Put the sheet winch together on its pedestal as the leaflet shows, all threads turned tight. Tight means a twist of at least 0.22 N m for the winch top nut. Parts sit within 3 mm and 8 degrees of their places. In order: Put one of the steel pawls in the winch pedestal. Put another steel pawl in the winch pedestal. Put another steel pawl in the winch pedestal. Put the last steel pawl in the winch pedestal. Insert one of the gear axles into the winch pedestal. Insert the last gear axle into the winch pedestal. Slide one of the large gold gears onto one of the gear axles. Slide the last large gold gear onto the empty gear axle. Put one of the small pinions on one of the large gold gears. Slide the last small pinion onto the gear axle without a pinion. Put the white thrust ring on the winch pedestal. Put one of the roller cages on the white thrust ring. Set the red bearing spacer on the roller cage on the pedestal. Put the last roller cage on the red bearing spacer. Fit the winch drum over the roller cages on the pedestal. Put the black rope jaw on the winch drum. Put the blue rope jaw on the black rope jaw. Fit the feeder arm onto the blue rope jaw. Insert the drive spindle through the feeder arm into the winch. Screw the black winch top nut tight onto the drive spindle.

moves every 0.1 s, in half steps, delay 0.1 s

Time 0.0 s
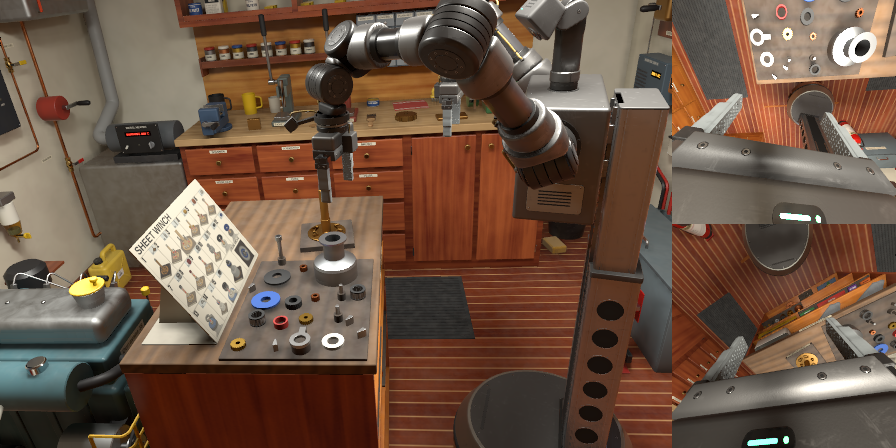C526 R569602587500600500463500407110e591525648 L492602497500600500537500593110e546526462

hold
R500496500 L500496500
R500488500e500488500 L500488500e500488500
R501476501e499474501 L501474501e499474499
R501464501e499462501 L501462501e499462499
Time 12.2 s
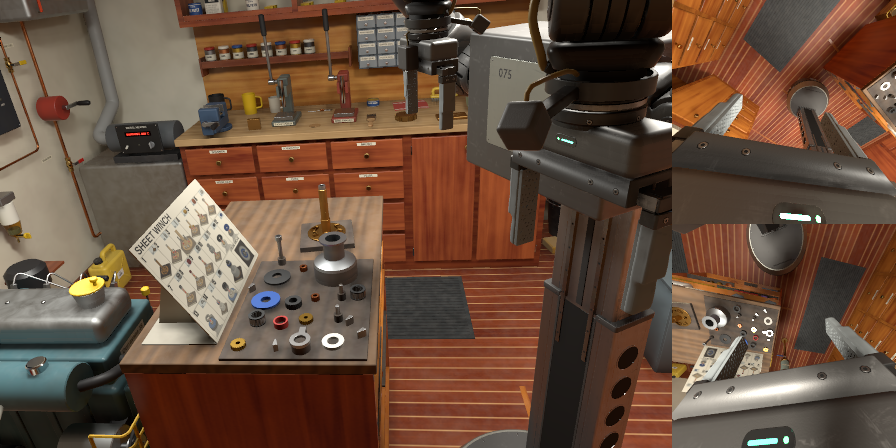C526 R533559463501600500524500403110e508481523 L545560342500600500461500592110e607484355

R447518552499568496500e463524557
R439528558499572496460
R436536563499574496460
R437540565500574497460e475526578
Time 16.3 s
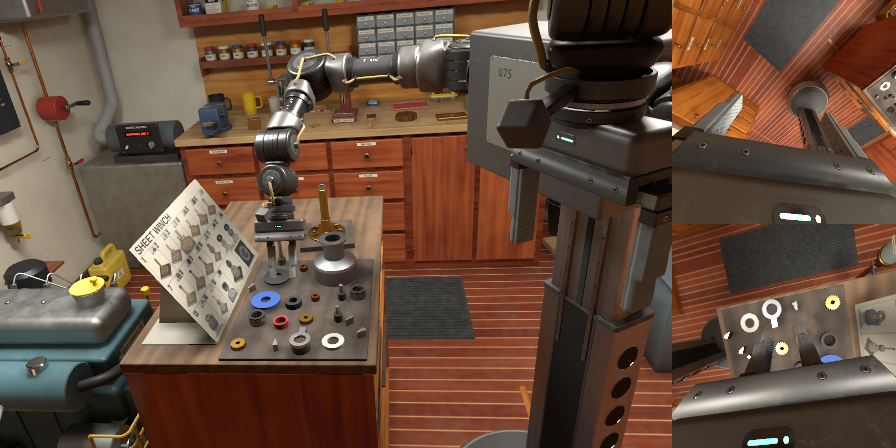C526 R456655490500589454400500500032e478560567 L545560342500600500461500592110e607484356

R476572446482470498500
R480576453483472497500
R487570463487476498500
R492558474490484501500
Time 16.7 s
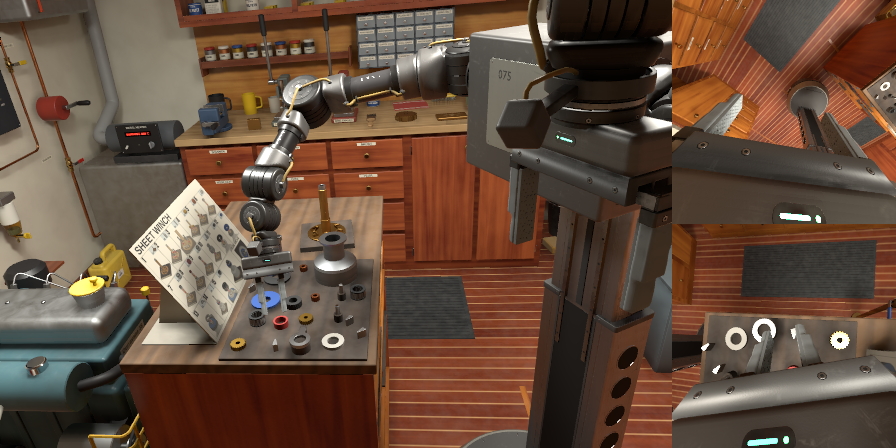C526 R451671479513582445402501479032e477574552 L545559342500600500461500592110e607484356

R495542486494492500500
R497528494
R500514500
hold
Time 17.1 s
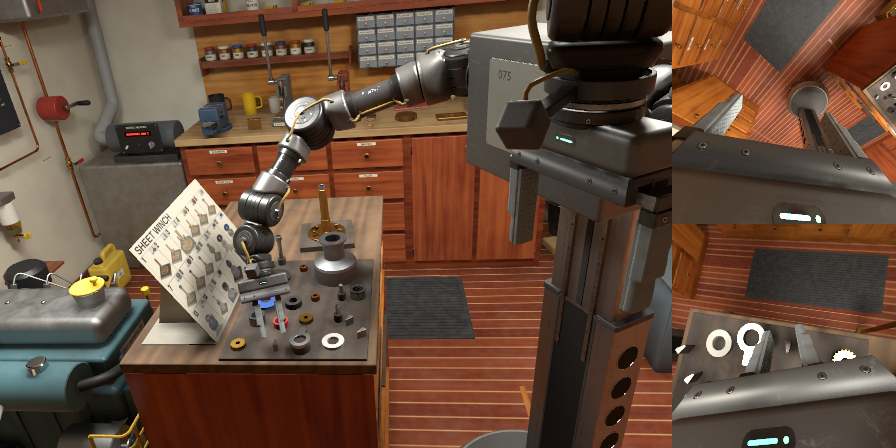C526 R450679476516580443404500473032e478580547 L545559342500600500461500592110e607484356

hold
hold
hold
R500512500
R499524501
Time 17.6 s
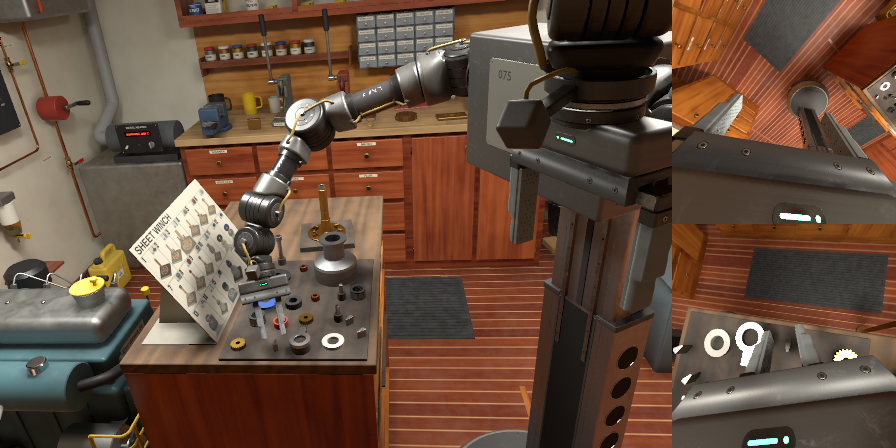C526 R450679476516580443404500473032e478580547 L545559342500600500461500592110e607484356

R499532501
R499530501
R501524501
R500514500
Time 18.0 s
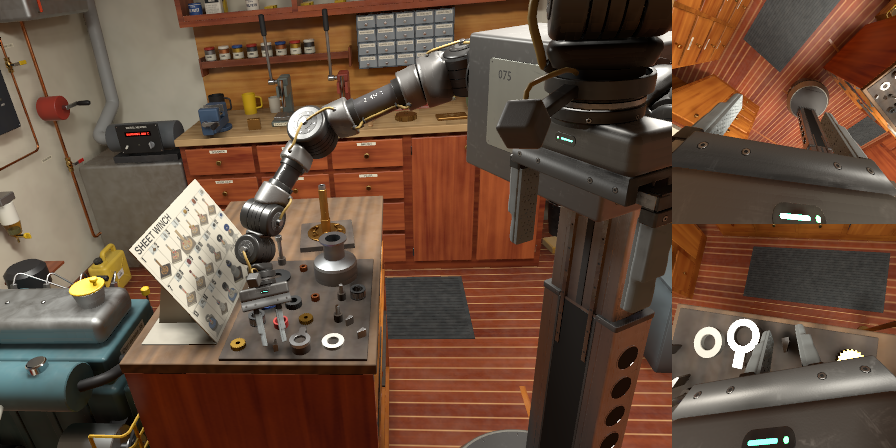C526 R450686476516580443404500473032e479585544 L545559342500600500461500592110e607484356

hold
hold
hold
R500500500500500500475
hold
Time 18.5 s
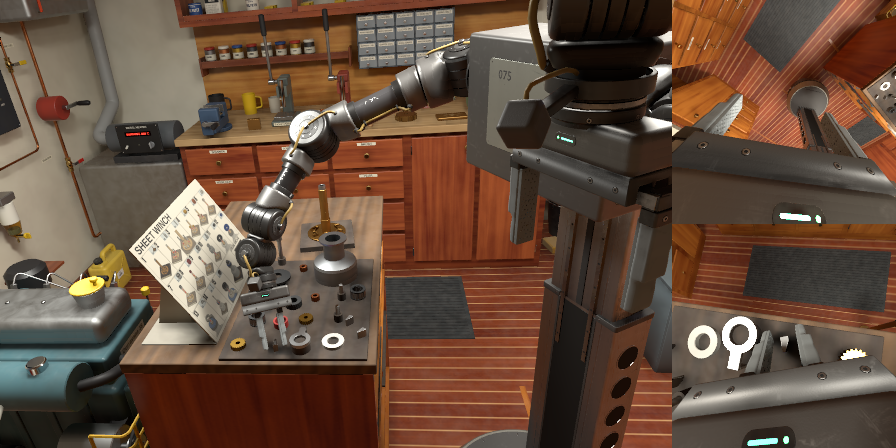C526 R450686476516580443404500473032e479586544 L545559342500600500461500592110e607484356

hold
hold
hold
hold
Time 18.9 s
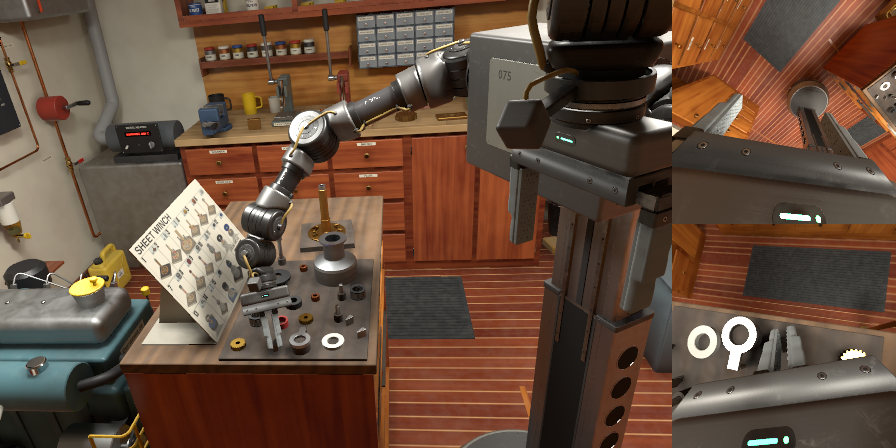C526 R450687476516580443404500473010e479586544 L545559342500600500461500592110e607484356

R501492501500500500496
R501482507
R502470526500504500500
R505460553500510500500
R509456580500516500500
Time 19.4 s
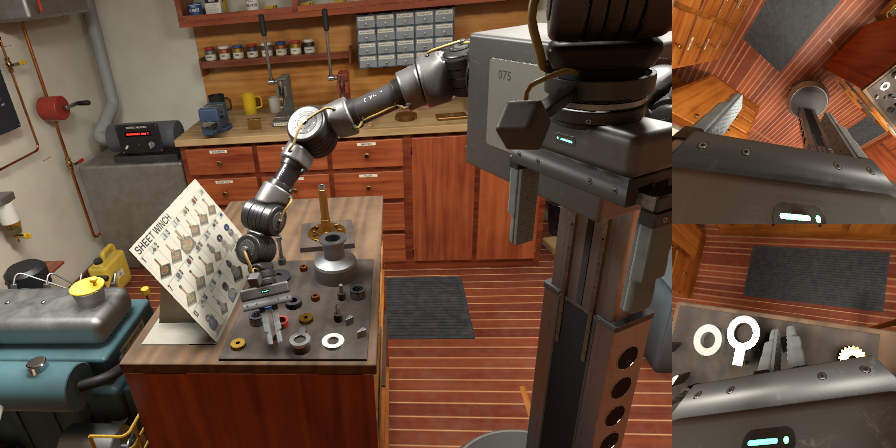C526 R450682480514581443403500475010e478581553 L545560342500600500461500592110e607484356

R513456598499516499500
R515458607499516499500
R514460611500516500500
R514464608500514500500
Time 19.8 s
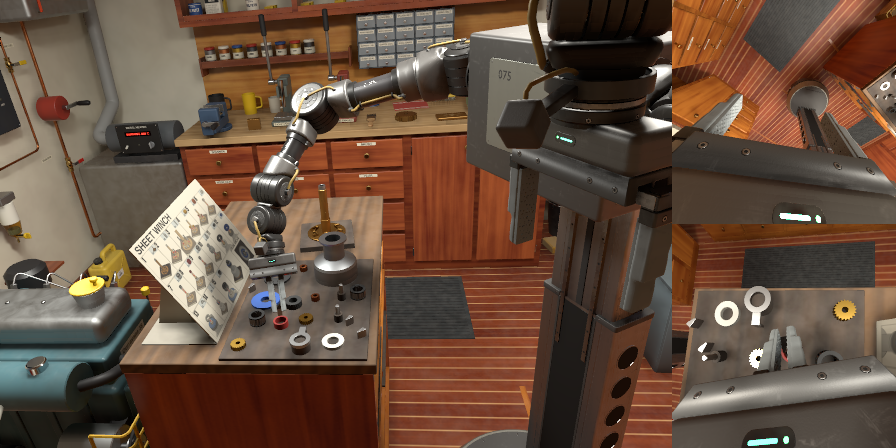C526 R452673500507580441401500488010e483572576 L545559342500600500461500592110e607484356

R514466608500514500500
R514468608499514499500e547464585
R514468611499514499500
R514468608500514500500
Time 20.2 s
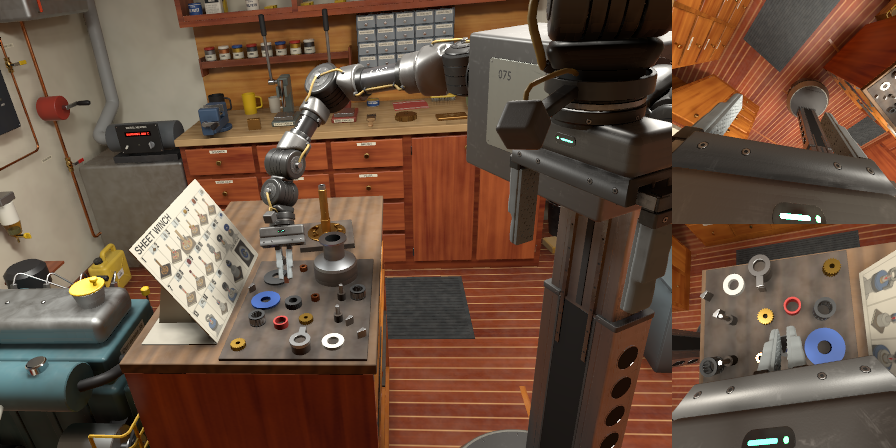C526 R455666524501580440400500498010e493564596 L545559342500600500461500592110e607484355

R515472609500514500500
R512470609500514500500
R515472612500514500500
R514472611500514500500
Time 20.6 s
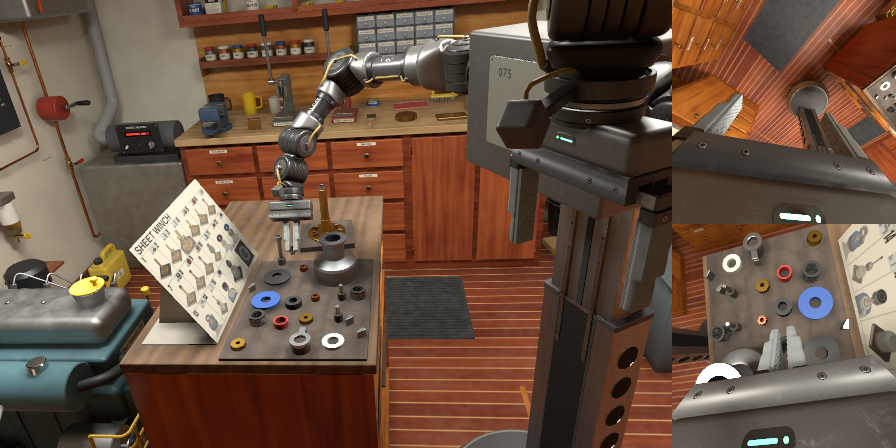C526 R457659547494580441400499509010e507560611 L545559342500600500461500592110e607484355

R514476611501512499500
R512476612501514499500
R514478614500514500500
R515480612500514500500
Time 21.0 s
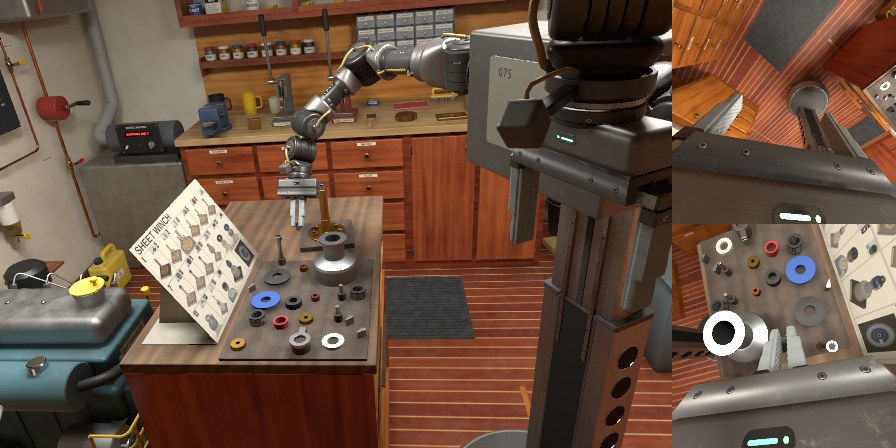C526 R460654571489580442402500519010e520557621 L545559342500600500461500592110e607484355

R514482614500514500500
R512486612500516500500
R514492614500516500500
R511498605500516500500
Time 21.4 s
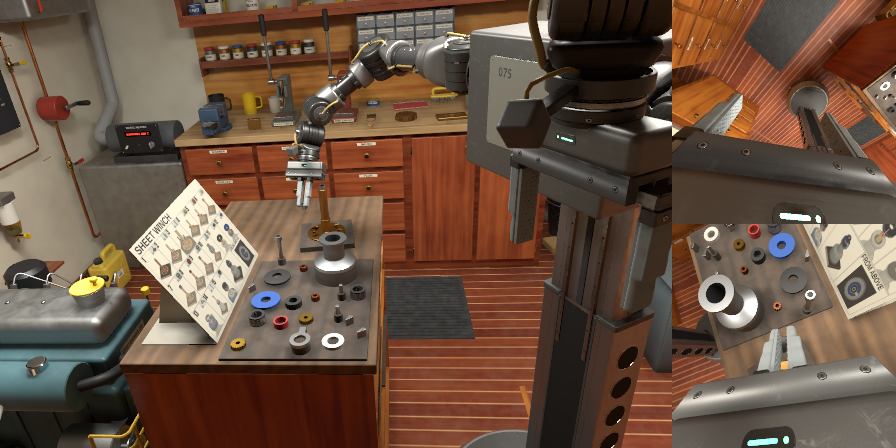C526 R462651595482580443405500530010e529556626 L545559342500600500461500592110e607484355

R510506595500516500500
R506520571501512499500
R504534543
R499554520501502501500
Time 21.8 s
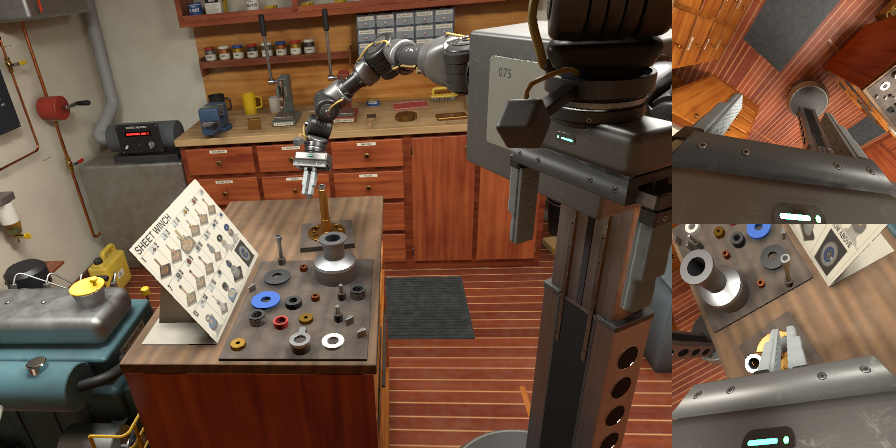C526 R464653613477580445408500538010e529557626 L545559342500600500461500592110e607484355

R498578507501502501500
R500590500
R501586499
R503568497
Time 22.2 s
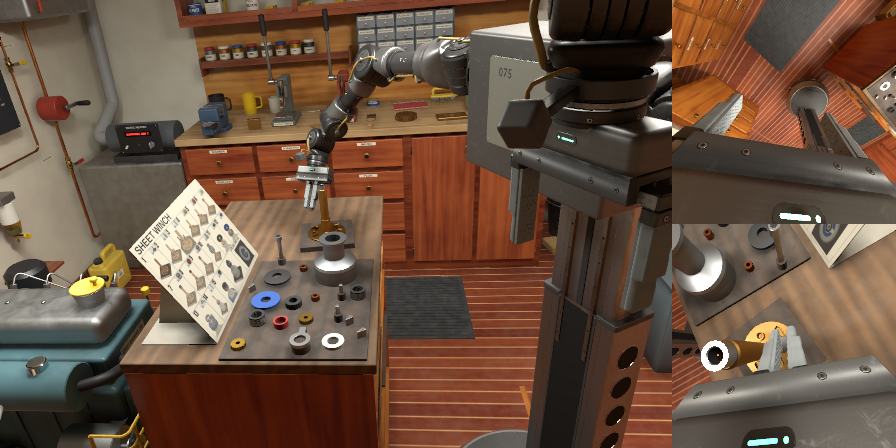C526 R464669615477581446408500539010e519568619 L545559342500600500461500592110e607484355

R503546497
R501526499
R503510500
R501502499500500500500
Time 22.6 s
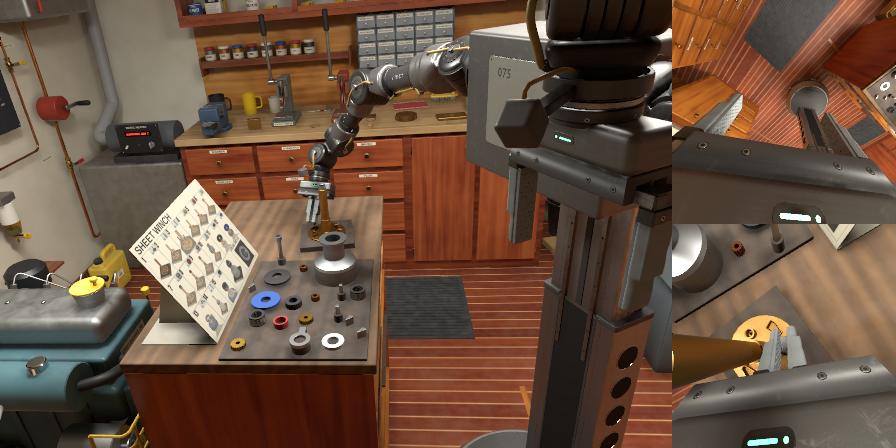C526 R464678615477581446408500539010e518576616 L545559342500600500461500592110e607484355

hold
hold
hold
hold
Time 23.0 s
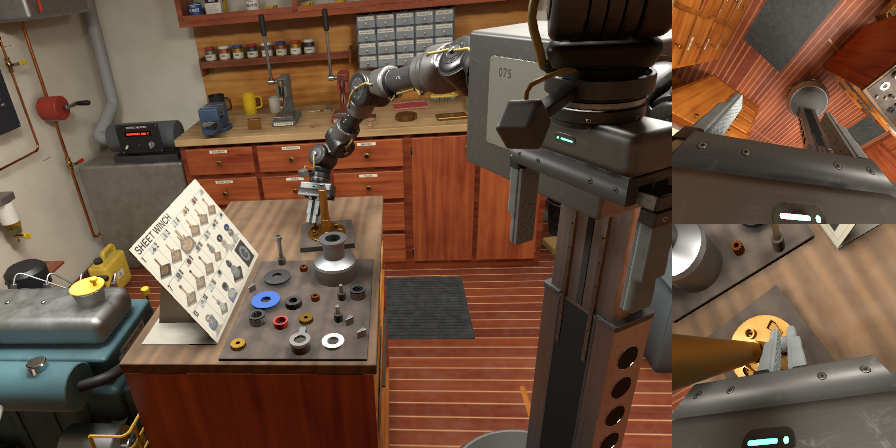C526 R464678615477580445408500539010e518576616 L545559342500600500461500592110e607484355

hold
hold
R500502503
R503506506
R503508503
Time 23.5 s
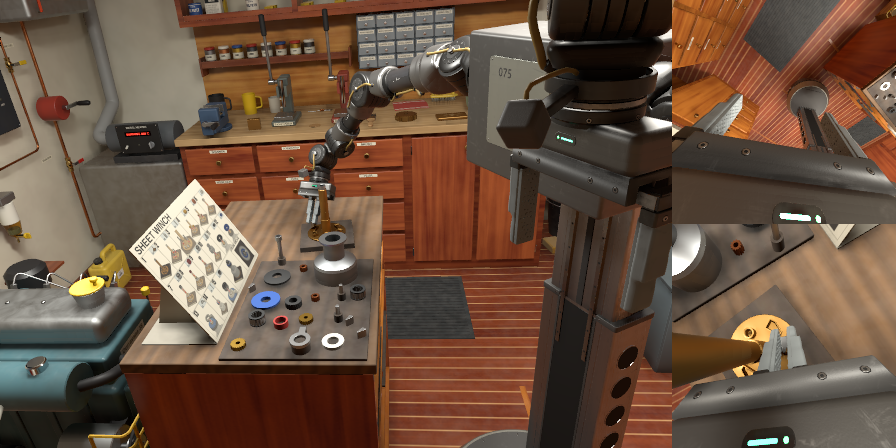C526 R465679615477580445408500539010e518577616 L545559342500600500461500592110e607484355

R501510501
R500512500
R500510500
R500510500
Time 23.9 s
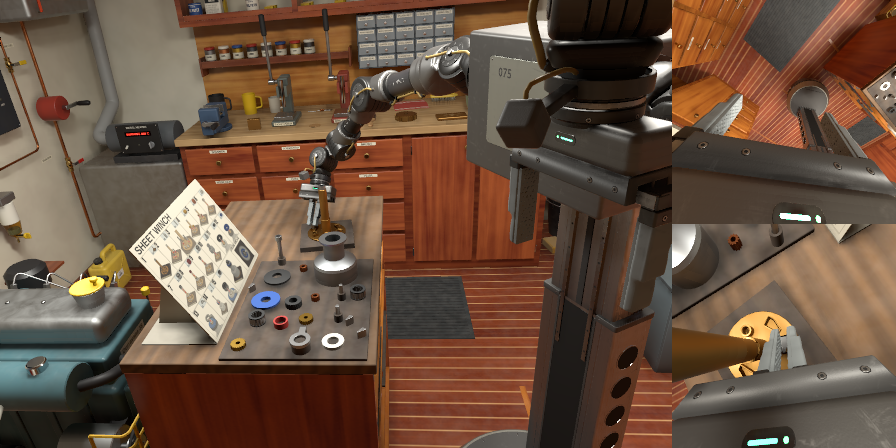C526 R465681615477580445408500539010e518580615 L545559342500600500461500592110e607484355

R500510500
hold
hold
R500500500500500500510
R500500500500500500508
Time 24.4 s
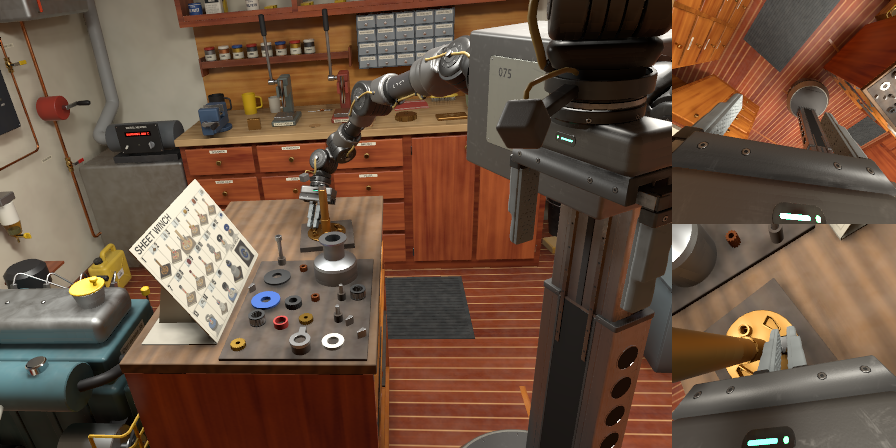C526 R465682615477580445408500539010e519582614 L545559342500600500461500592110e607484355

hold
hold
R500498500
R497488503
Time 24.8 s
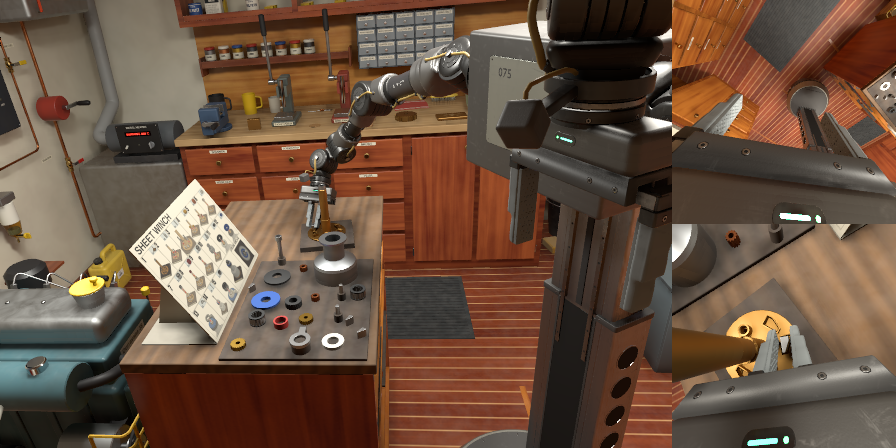C526 R465682615477580445408500539018e519582614 L545559342500600500461500592110e607484355

R491474508500502500500
R474460519500506500500
R454452527500510500517
R439446519499520501500
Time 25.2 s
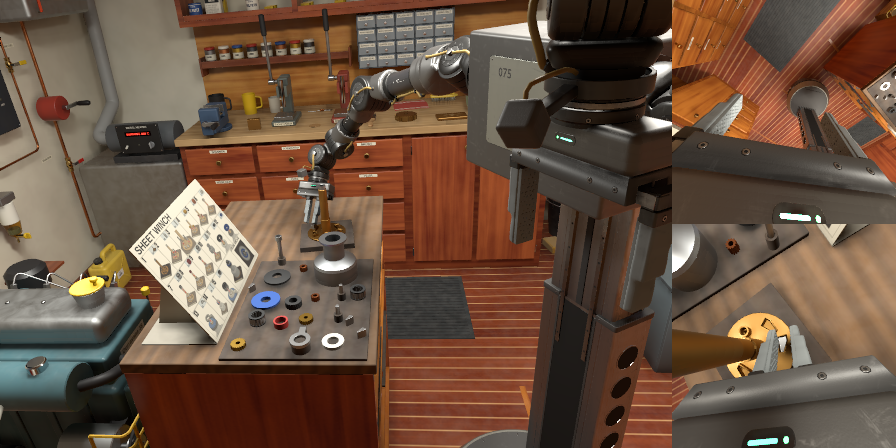C526 R459675619474580446410500543022e518578615 L545559342500600500461500592110e607484355

R431446502499530501500
R433454478499536501500e495434515
R440464457499540501500e507436519
R451474439500540500500e514450517
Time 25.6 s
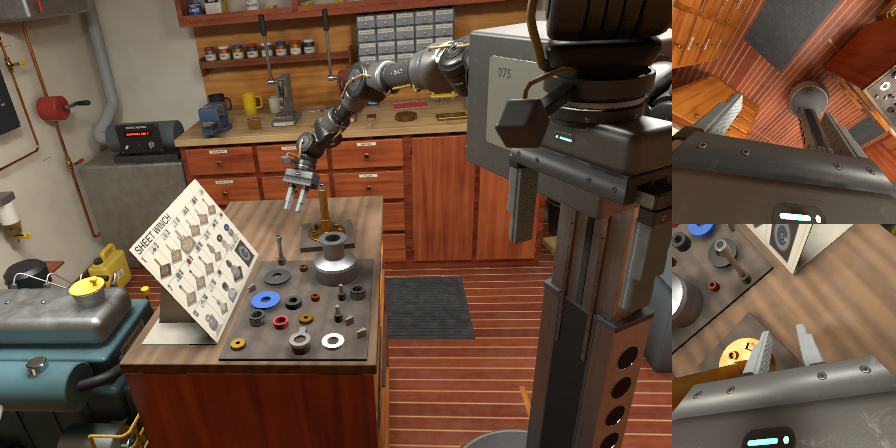C526 R446666617463579452421500561035e517567618 L545559342500600500461500592110e607484355

R455480432500538500500
R458486424499538501500
R461492418499540501500
R464498413499540501500
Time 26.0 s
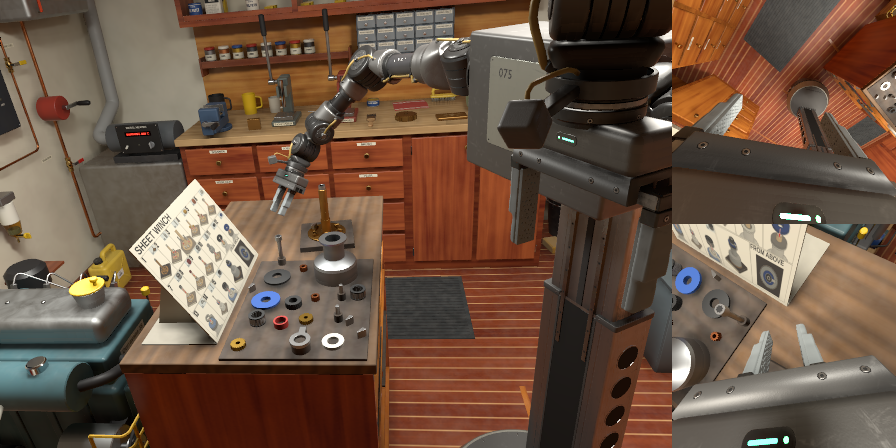C526 R437662601450579464441500581035e518562619 L545559342500600500461500592110e607484355

R467500407499540501500
R470504404500540503500
R473508404501540501500
R476514404501540501500
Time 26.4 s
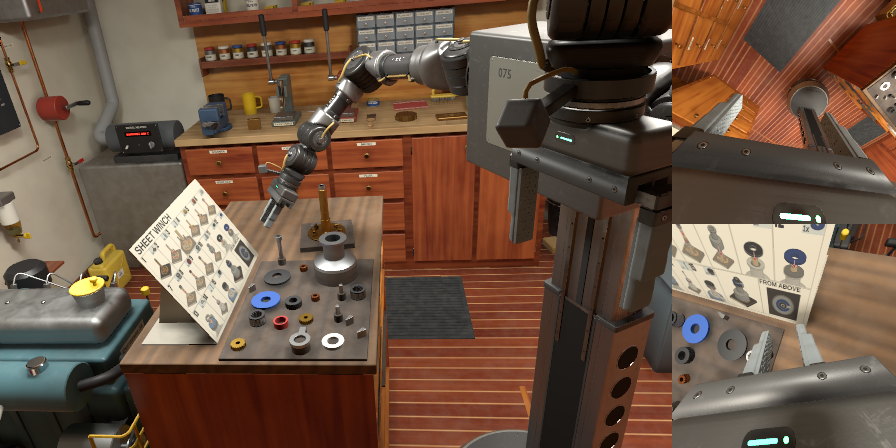C526 R431663582441578480467500595035e511564614 L545559342500600500461500592110e607484355

R476516402500540503500
R480522403500540503500
R482524405501540501500e429530419
R486530406501540501500
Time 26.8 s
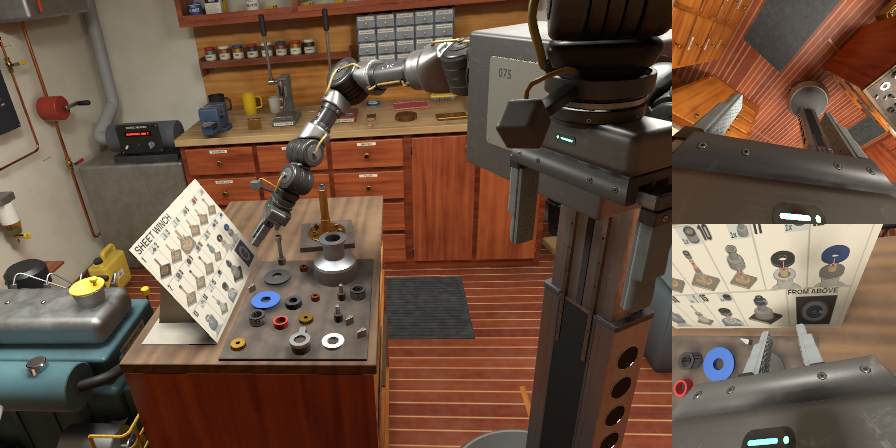C526 R427667561437577498496500600035e497571600 L545559342500600500461500592110e607484355

R487534416501538501500
R491540429499534501500
R493538449500528500500
R498534472501516501500
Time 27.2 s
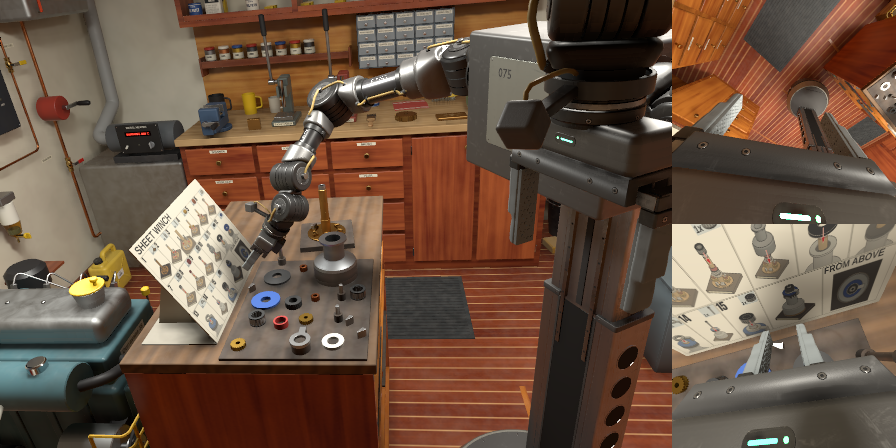C526 R424674544437577514522500598035e488580581 L545560342500600500461500592110e607484355

R500526486
R502516496
R500506500
hold
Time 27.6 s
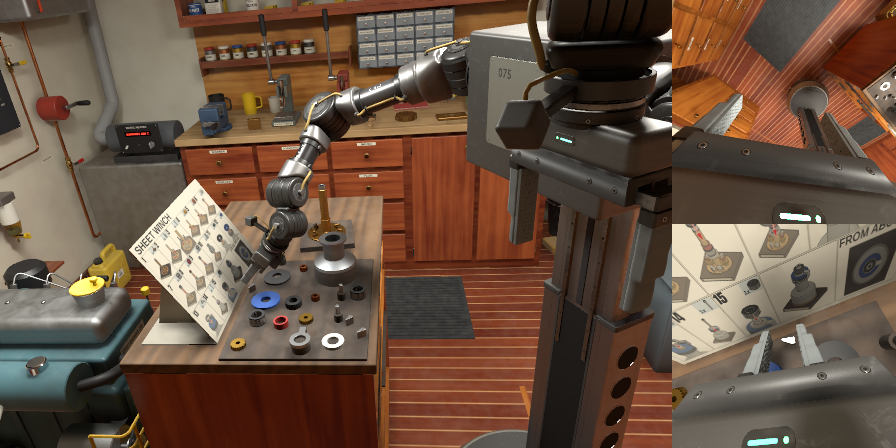C526 R424679541438576517527500596035e487584577 L545559342500600500461500592110e607484355

hold
hold
R501510501
R500522503
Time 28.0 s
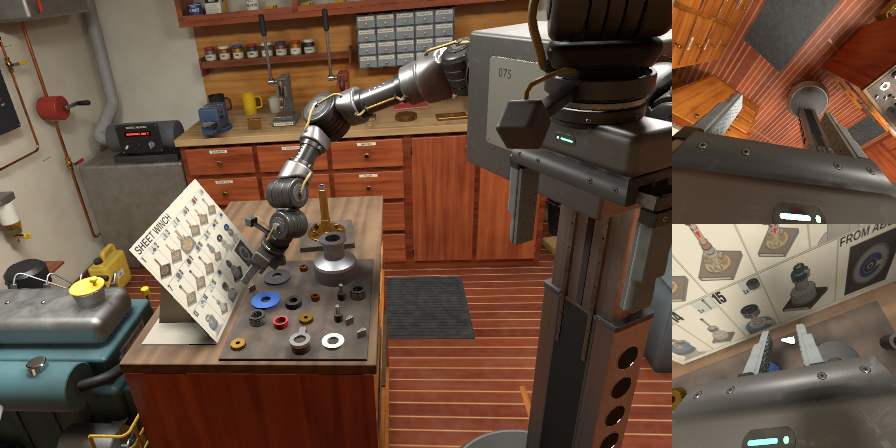C526 R424679541438576517526500596035e487584577 L545559342500600500461500592110e607484355

R501530501
R500528500
R500522500
R500512500
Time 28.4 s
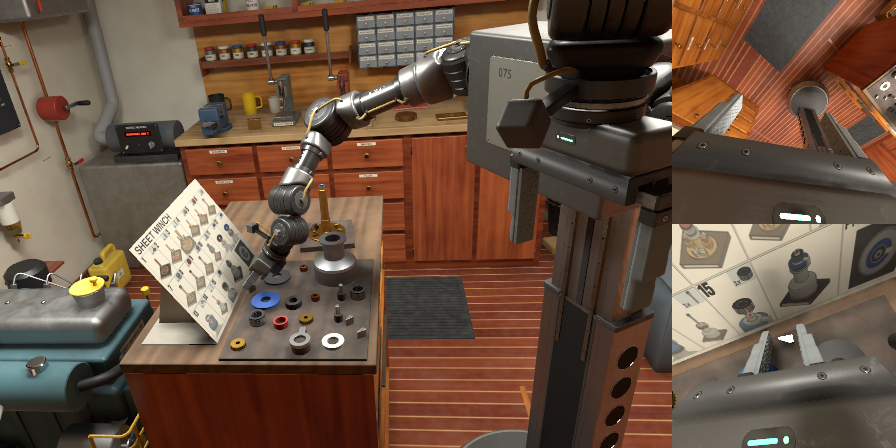C526 R424685542438576517526500596035e487587575 L545559342500600500461500592110e607484355

R501506499
hold
hold
R501500501499500499478
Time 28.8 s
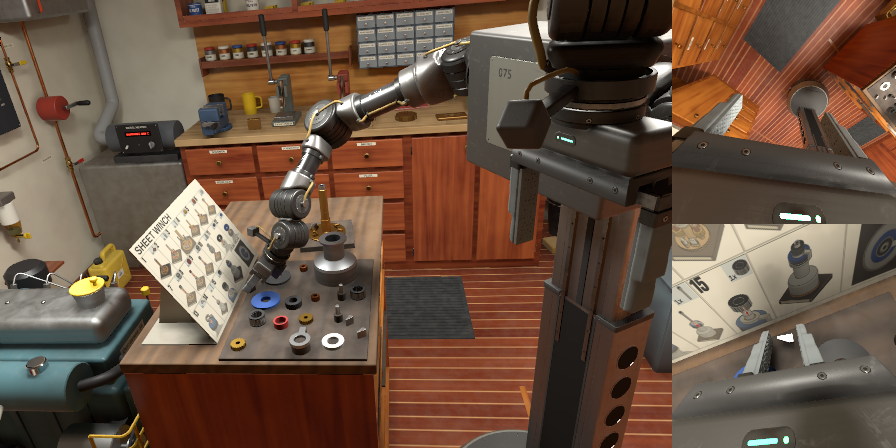C526 R424686541438576517526500596035e487588574 L545559342500600500461500592110e607484355

hold
hold
hold
hold
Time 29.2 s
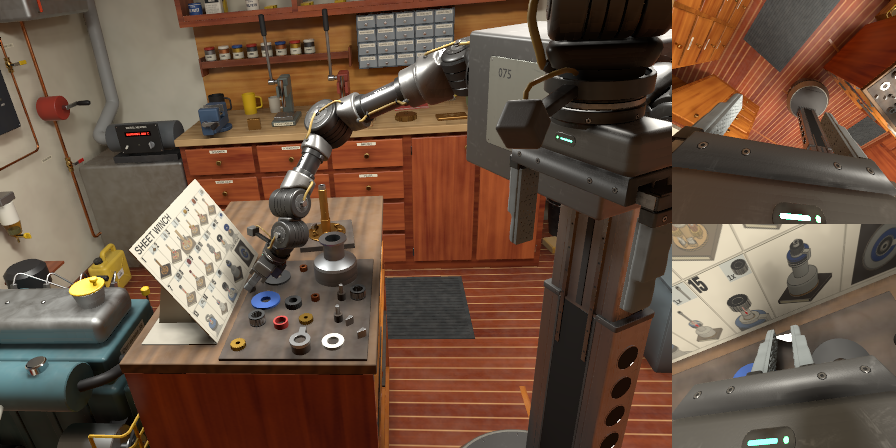C526 R424686542438577517526500596020e487588574 L545559342500600500461500592110e607484355

hold
R500496500501500501492
R501482501
R504466504
R518444516499502499500
R534430531500504500500e511452558
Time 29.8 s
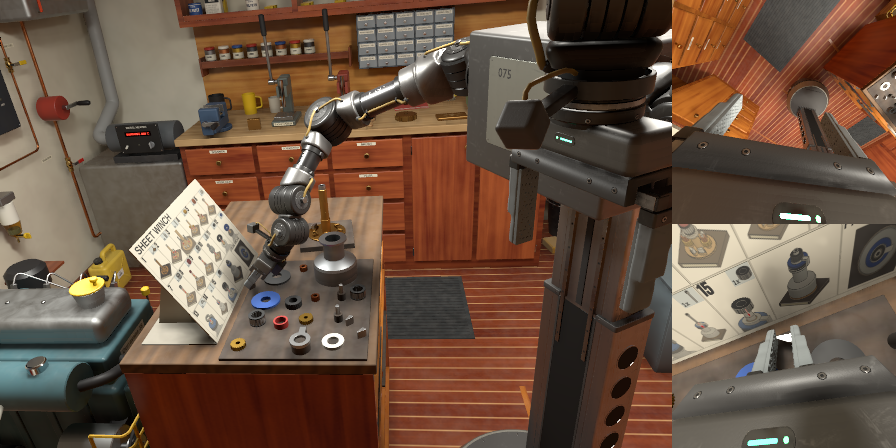C526 R425681542438576517526500596020e488584579 L545560342500600500461500592110e607484355

R554432551500504500500e522450570
R569444564500504500500
R577460573500504500500
R580470576500506500500
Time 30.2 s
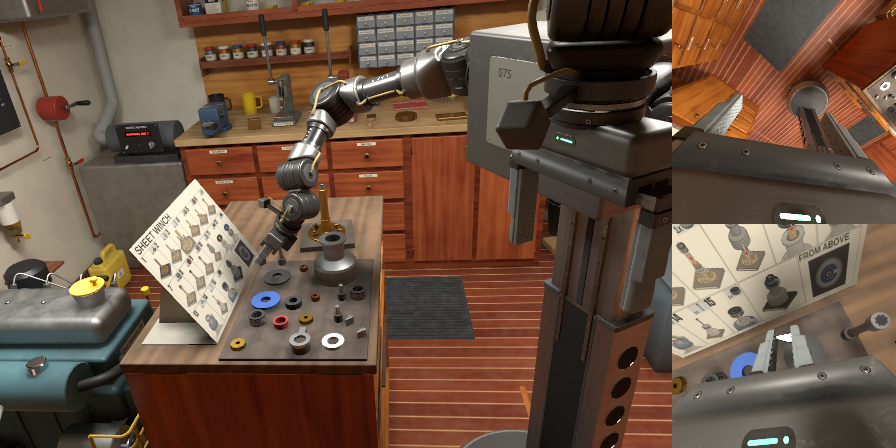C526 R437668553438576519529500596020e495574595 L545559342500600500461500592110e607484355

R580478576
R580484579501504499500
R581492580501504499500
R581496580500504500500
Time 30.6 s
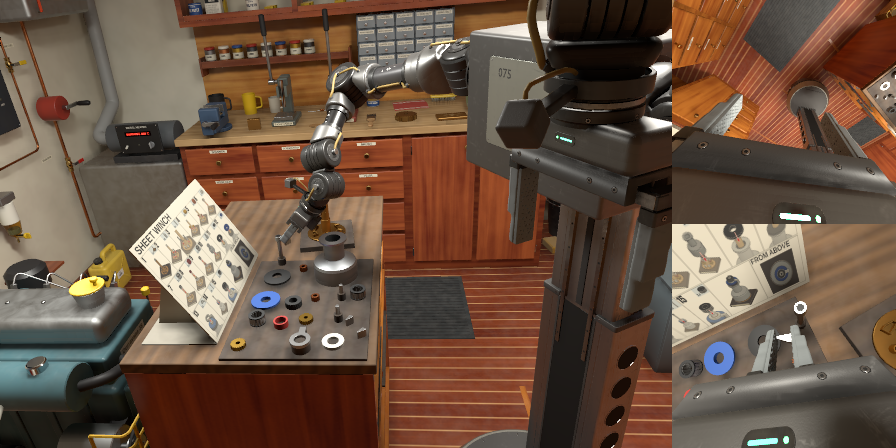C526 R454664570439577521532500595020e508569611 L545559342500600500461500592110e607484355

R581502580500504500500
R580506582500504500500
R577512584500504500500
R572516583499504501500
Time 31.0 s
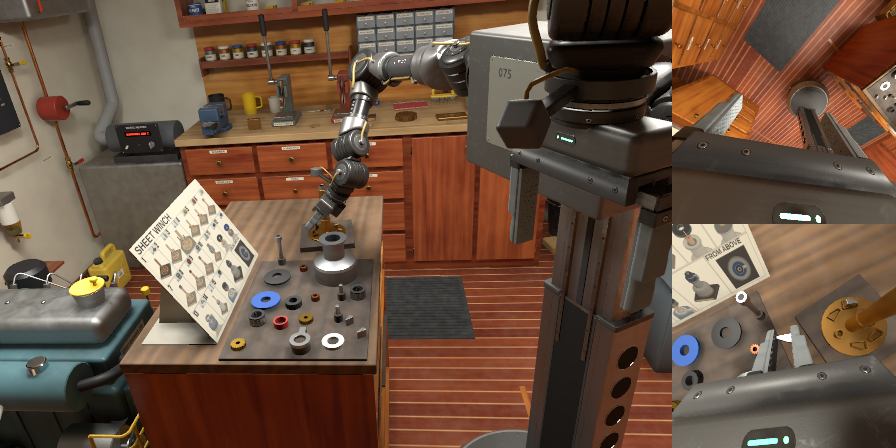C526 R470665587440577523535499594020e523562622 L545559342500600500461500592110e607484355

R567524583499506501500
R556532580
R536540568500504500500
R518542551
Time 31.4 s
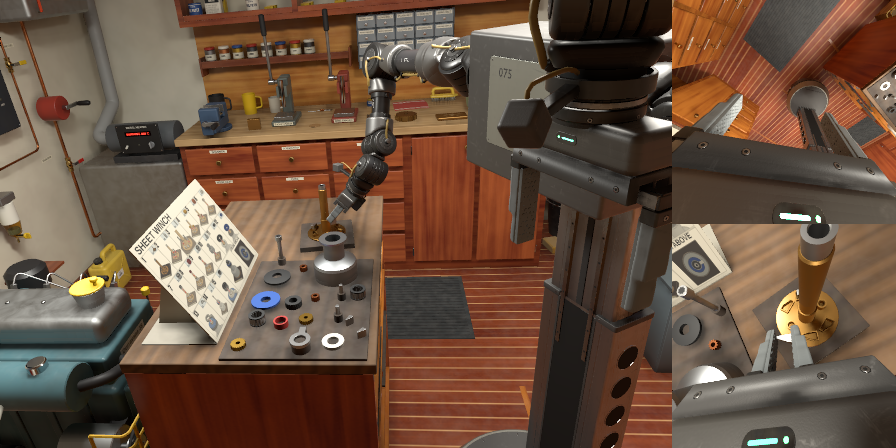C526 R484670605441577524538500592020e528561625 L545559342500600500461500592110e607484355

R503538530
R497528514
R494514503
hold
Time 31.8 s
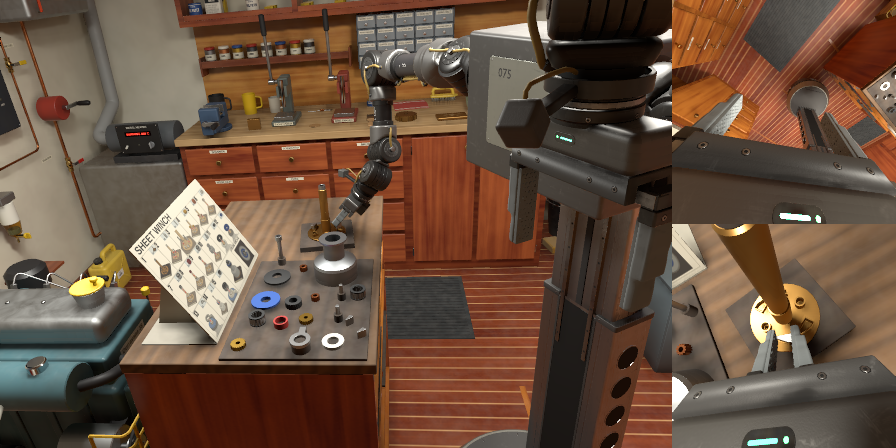C526 R484678611441577525539500592020e526565624 L545559342500600500461500592110e607484355

hold
hold
hold
hold
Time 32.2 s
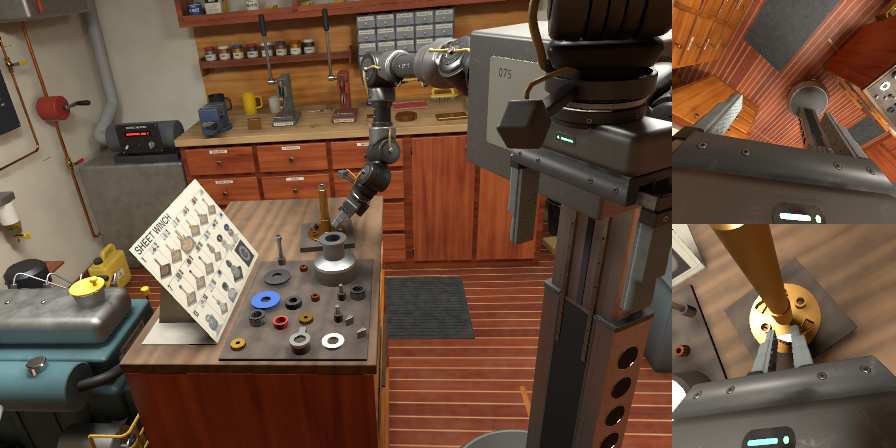C526 R484678611441577525539500592020e526565624 L545559342500600500461500592110e607484355

hold
R501500501
R501504501
R501508501
R500510500
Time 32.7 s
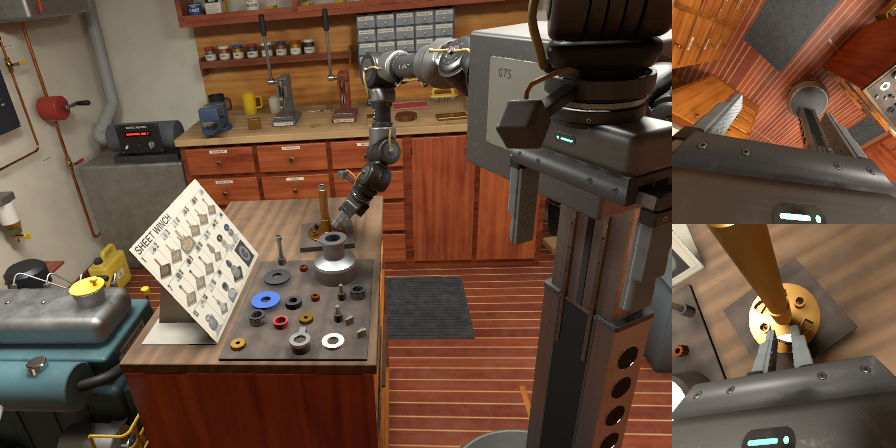C526 R484679611441577525539500592020e526565623 L545559342500600500461500592110e607484355

R500510500
R500510500
R500510500
R501510499
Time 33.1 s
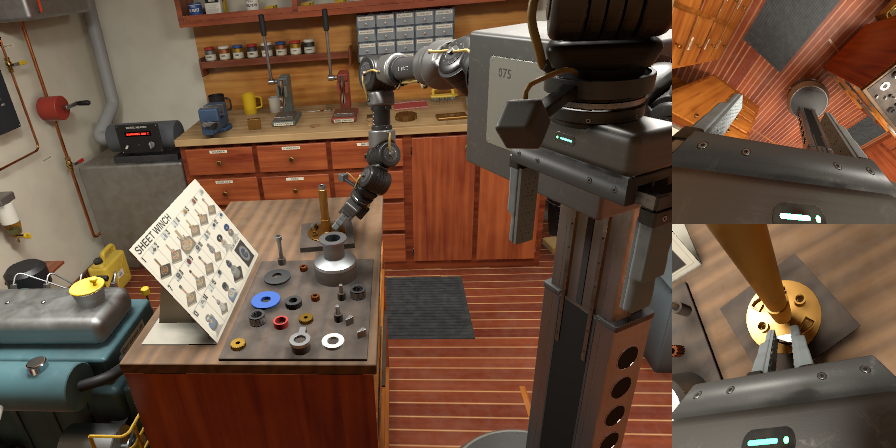C526 R484681611441577525539500592020e525567623 L545559342500600500461500592110e607484355

R501508499
hold
hold
R500500500
hold
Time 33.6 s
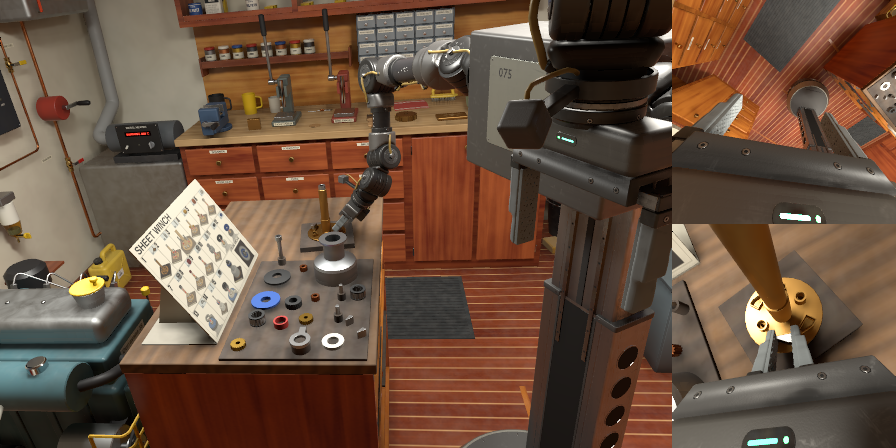C526 R484682611441577525539500592020e525568622 L545559342500600500461500592110e607484355

hold
hold
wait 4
R500500500500500500510
R500500500500500500508
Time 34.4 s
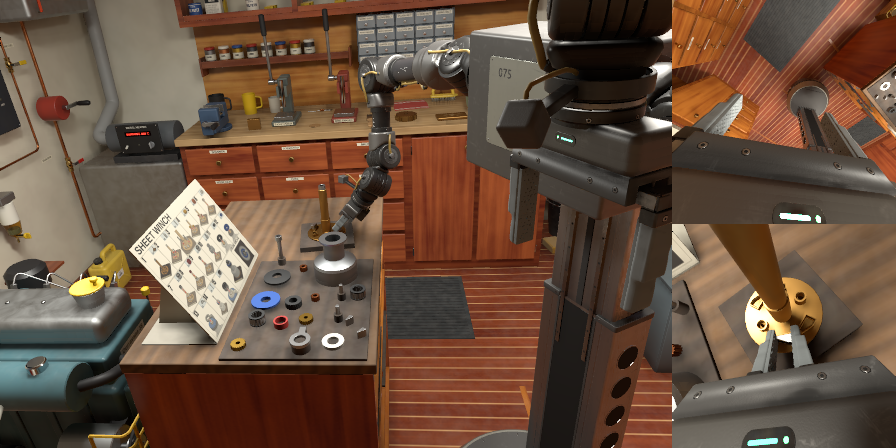C526 R484682611441577525539500592020e525568622 L545559342500600500461500592110e607484355

hold
hold
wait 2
R500496500
R500482500
